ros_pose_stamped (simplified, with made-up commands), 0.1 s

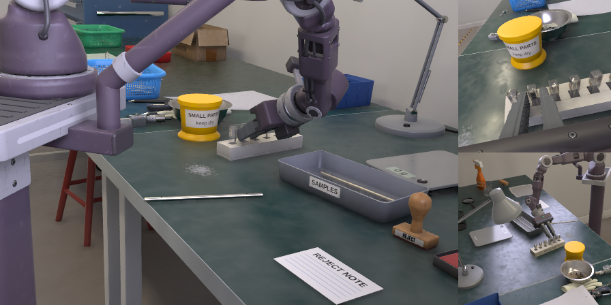R 629 -118 49, 51 69 -52, 80 -59 0, 18. Camera -510 -431 373, 91 28 -30, 31 -95 4
pose: {position: {x: 0.6287, y: -0.1179, z: 0.0490}, orientation: {x: -0.779, y: -0.393, z: -0.436, w: 0.220}}
gripper: {position: 0.0177}

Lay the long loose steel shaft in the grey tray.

pose: {position: {x: 0.6261, y: -0.1212, z: 0.0517}, orientation: {x: -0.779, y: -0.393, z: -0.436, w: 0.220}}
gripper: {position: 0.0277}
